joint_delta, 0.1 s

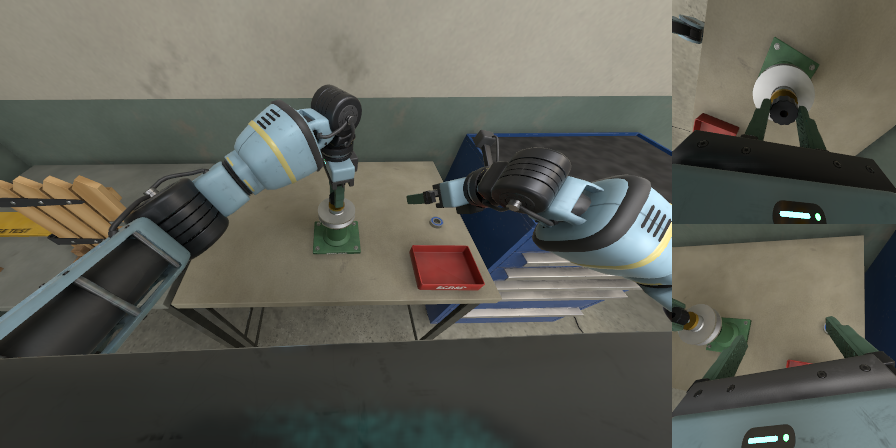R joints 61 57 -45 126 -133 74 41, 507 -247 204, 67 19 -72, 27 -96 0, 110. L joints 89 -2 -63 62 -117 106 160, 539 -20 174, 0 -1 -100, 97 23 0, 36. Torso joints 490. Base. Head -2 50. Camera 126 -3 559, 64 -2 -77, -4 -100 0

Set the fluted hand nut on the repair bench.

L503500501500502502500488 B500500500
